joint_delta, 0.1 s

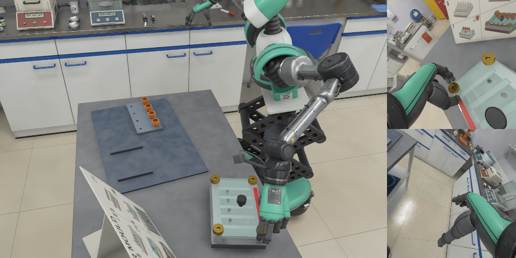R joints 15 79 38 137 86 -99 40, 390 -309 206, 0 0 -100, 100 0 0, 96, tips 15 -12 123, 21 106 124, 4 106 125, -13 107 122, -28 104 102. L joints 54 130 -75 87 91 -42 57, 202 805 71, 0 0 -100, -12 -99 0, 40, tips 15 -20 124, 23 -74 126, 7 -75 125, -10 -40 66, -21 -39 60. Torso joints 162. Base. Camera 398 1369 844, 0 -79 -61, -100 -2 3

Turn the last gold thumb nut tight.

L500500500500500500500492t500495500i500506499m500506500r500500500l501501500 B500500500
